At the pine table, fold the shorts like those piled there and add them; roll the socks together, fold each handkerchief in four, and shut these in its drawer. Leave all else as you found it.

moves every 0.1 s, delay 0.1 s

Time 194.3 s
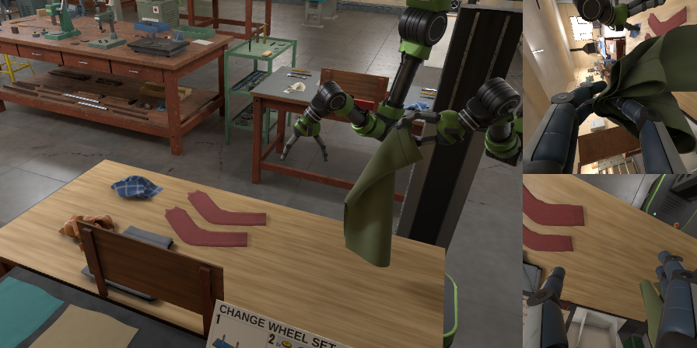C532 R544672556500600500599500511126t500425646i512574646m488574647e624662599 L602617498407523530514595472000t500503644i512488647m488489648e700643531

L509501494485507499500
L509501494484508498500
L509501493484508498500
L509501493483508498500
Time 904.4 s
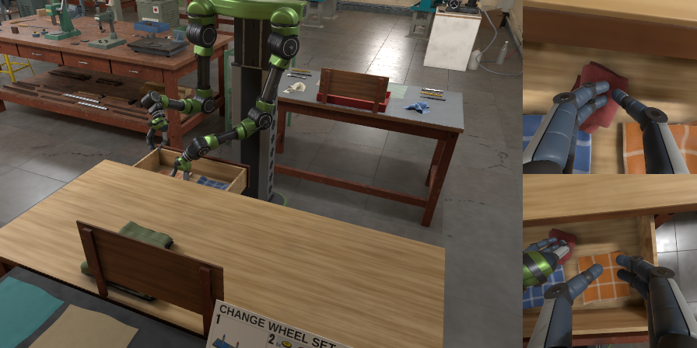C532 R378742694483590459407499537018t500481645i512517646m488517647e428718782 L407778660479582446407500536003t500511646i512490647m488490647e507714728

L502493502
L503492505
L506491510
L509488517
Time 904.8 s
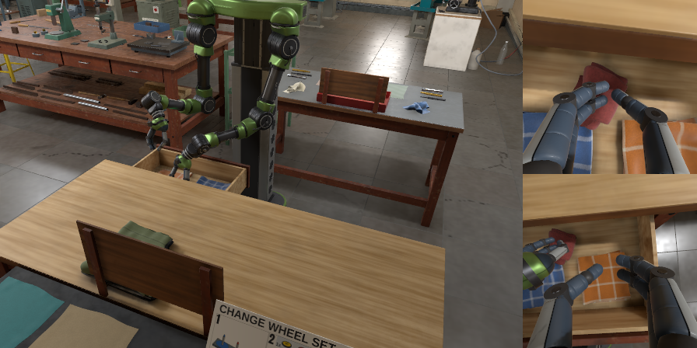C532 R378742694483590459407499537018t500481645i512517646m488517647e428718782 L408775662479582446407500536003t500511646i512490647m488490647e509714729

L513484523
L515479527
L516476528
L514473527
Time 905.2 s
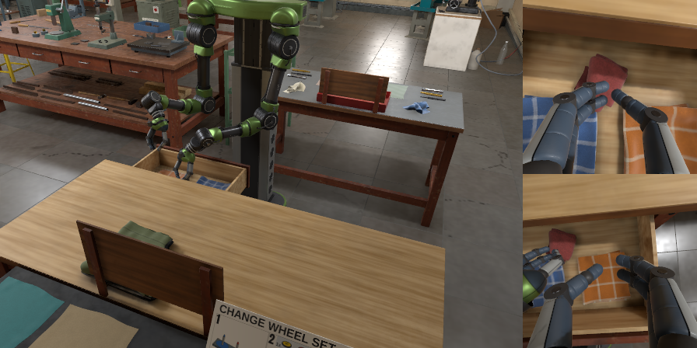C532 R378742694483590459407499537018t500481645i512517646m488517647e428718782 L412769670479582446407500536003t500511646i512490647m488490647e516716735

L513471525
L512469524
L512468522
L511467520
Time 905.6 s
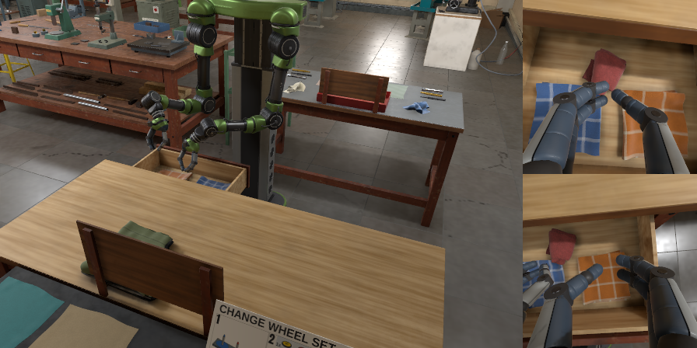C532 R378742694483590459407499537018t500481645i512517646m488517647e428718782 L417758678479582446407500536003t500511646i512490647m488490647e523718739

L509468517
L507473513
L505480510
L503488506
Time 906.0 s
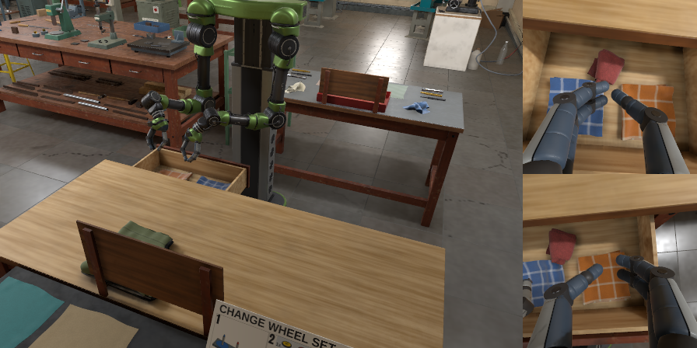C532 R378742694483590459407499537018t500481645i512517646m488517647e428718782 L419749683479582446407500536003t500511646i512490647m488490647e526718741

hold
hold
L501499500
hold
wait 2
